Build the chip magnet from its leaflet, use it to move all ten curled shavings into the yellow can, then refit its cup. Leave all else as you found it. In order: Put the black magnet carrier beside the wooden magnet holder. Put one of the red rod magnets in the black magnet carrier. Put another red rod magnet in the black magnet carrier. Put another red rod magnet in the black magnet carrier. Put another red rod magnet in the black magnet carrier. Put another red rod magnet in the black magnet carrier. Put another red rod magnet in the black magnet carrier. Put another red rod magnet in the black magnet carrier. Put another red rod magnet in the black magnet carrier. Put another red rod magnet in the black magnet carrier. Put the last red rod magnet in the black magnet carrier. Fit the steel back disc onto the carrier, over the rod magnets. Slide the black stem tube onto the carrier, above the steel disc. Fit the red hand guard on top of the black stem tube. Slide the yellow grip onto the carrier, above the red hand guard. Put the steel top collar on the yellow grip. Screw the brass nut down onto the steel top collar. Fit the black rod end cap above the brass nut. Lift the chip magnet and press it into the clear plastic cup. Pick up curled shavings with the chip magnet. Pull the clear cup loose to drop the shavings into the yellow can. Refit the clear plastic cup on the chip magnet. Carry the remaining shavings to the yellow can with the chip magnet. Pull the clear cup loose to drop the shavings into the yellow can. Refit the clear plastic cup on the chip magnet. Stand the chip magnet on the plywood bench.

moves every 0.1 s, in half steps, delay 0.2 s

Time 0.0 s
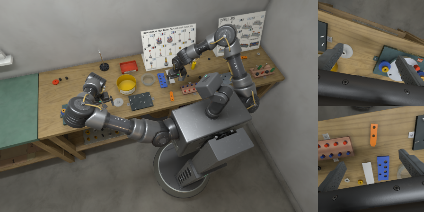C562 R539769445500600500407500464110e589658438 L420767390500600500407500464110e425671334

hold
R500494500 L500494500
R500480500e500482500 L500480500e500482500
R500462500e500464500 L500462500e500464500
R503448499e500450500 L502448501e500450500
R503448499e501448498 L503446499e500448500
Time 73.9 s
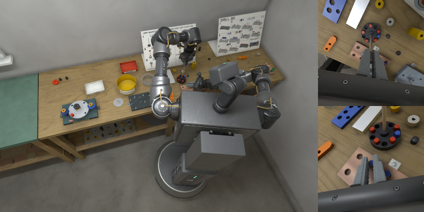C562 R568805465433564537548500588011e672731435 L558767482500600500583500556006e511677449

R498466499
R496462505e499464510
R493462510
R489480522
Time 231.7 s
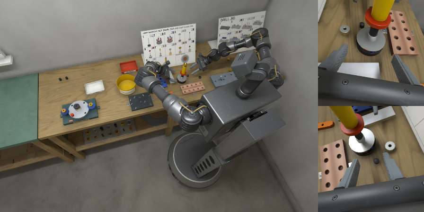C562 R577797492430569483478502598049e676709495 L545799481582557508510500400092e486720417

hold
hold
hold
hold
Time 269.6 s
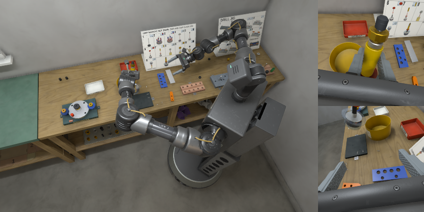C562 R531763471415547475472500596110e643709515 L466751451504564577600500494028e471690337

L514536488e496520494
L509542492e496524499
L509544492e497528503
L509546490e497526501
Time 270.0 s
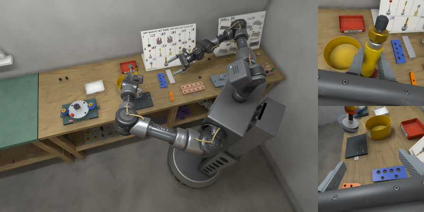C562 R531763471415547475472500596110e643709515 L471756447505564577600500494028e470692334

L509542490e497530497
L508530482506500500500e493530481
L505516472515500499500e489538456
L501506458525500500500e486544432
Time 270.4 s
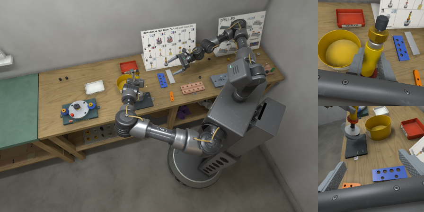C562 R531764471415547475472500596110e643709515 L472765446505564577600500494028e469698334

L501496452530500499500e489552417
L500494448534502498500e493558416
L501492450534502498500e499558418
L500498448534500498500e504558422
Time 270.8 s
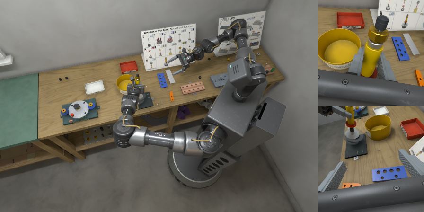C562 R531764471415547475472500596110e643709515 L473768440505552585600501494028e467707322

L501500450534500498500e509560433
L501502458530500499500e510552449
L502504469521500500500e510540463
L502506482513500500500e507526479
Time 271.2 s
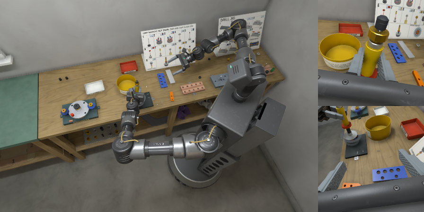C562 R531763471415547475472500596110e643709515 L472768430505531595600501494028e467719307

L502508492e504516495
L501512498
L500514500
L499510502
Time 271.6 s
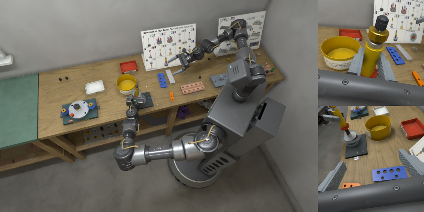C562 R531763471415547475472500596110e643709515 L472769426506521598600502494028e469725302

hold
hold
hold
hold
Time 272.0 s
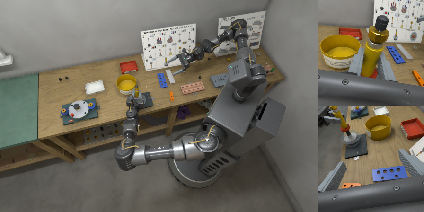C562 R531763471415547475472500596110e643709515 L472771426506522597600502494028e469726303

L500506500
L500510500
hold
hold
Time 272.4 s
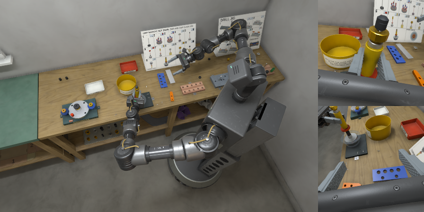C562 R531763471415547475472500596110e643709515 L473772426506522597600502494028e469726303

hold
hold
L500512500
L500516500
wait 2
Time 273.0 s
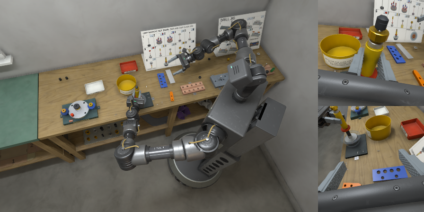C562 R531763471415547475472500596110e643709515 L472772426506522597600502494028e469726303

hold
L500518500
L500522500
L500524500
hold
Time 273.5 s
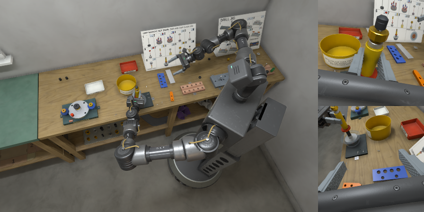C562 R531763471415547475472500596110e643709515 L472772426506521597600502494028e469726303

hold
L500528500
L500532500
hold
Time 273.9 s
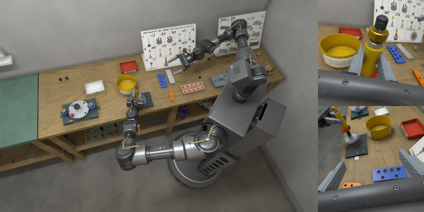C562 R531763471415547475472500596110e643709515 L472772426506521597600501494028e469727303

hold
hold
L500518500499500502500
L502504501
L500488500
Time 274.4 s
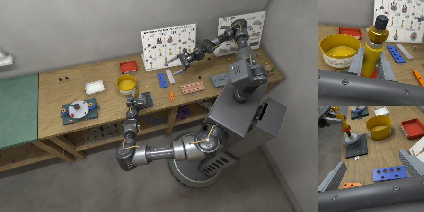C562 R531763471415546475472500596110e643709515 L472772426506521598600501494028e469727303

L498474499
L486468498502498501500
L472468497504496501500
L454482498504494501500
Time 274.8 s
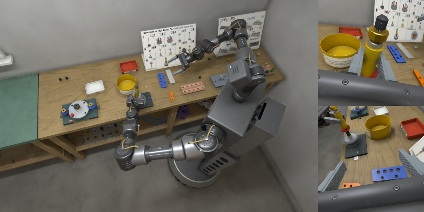C562 R531764471415547475472500596110e643709515 L472771426505522597600502494028e469726302

L441492500504492501500e498494506
L433498499502492501500
L435500498502492501500
L435498498500492500500
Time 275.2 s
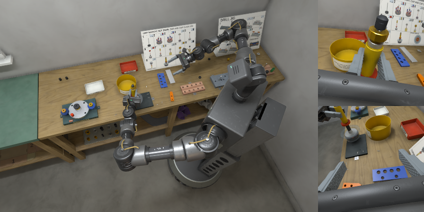C562 R531763471415547475472500596110e643709515 L465768426502521598600502497028e468724302

L438500497500492500500
L435498498500492500500
L440502497501492503500
L458506499502494501500
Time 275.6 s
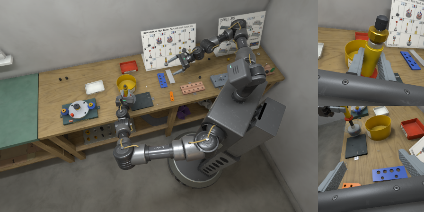C562 R531763471415547475472500596110e643709515 L452768425497521598600502502028e468724303

L479512501
L493514502
L495514503
L497514503
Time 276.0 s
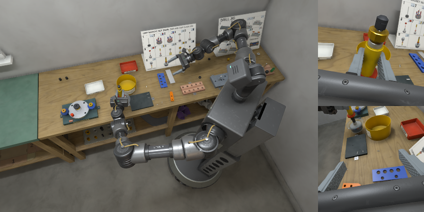C562 R531763471415547475472500596110e643709515 L443770425494521598600502506028e469726305

L498510506500498500500
L501504509
L503498509
L505498512
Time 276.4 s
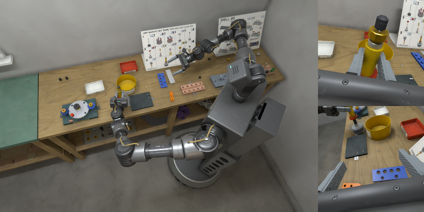C562 R531763471415547475472500596110e643709515 L442774426493521598600502506028e469728307

L503498509
L504498508
hold
hold
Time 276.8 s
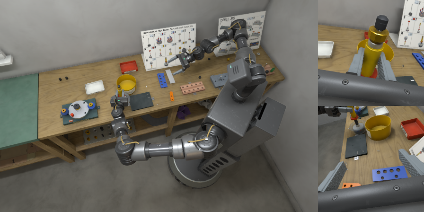C562 R531763471415547475472500596110e643709515 L442774429493521597600502507028e469729309

hold
hold
hold
L503494499
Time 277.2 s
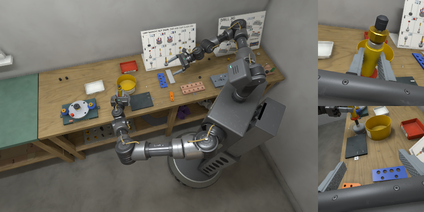C562 R531763471415547475472500596110e643709515 L442774429493521597600502507028e469729310

hold
hold
hold
L496490480
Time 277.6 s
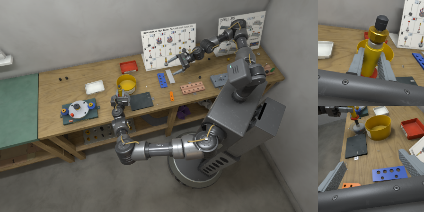C562 R531763471415547475472500596110e643709515 L443774429493521597600502507028e469729310

L490484459
L484480445
L488482446
L489488450
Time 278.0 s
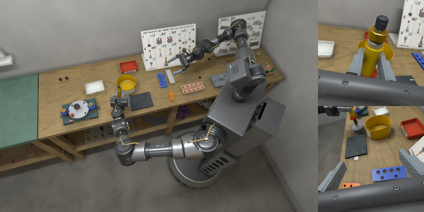C562 R531764472415547475472500596110e643709515 L442773426493521597600502507028e469728306

L491494455
L491498457
L493500458e502492473
L493502458
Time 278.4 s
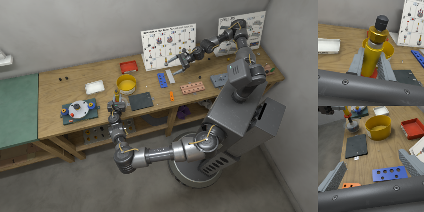C562 R531763471415547475472500596110e643709515 L439771416493521597600502507028e469725298

L493500462
L493500470
L494496479
L500486494
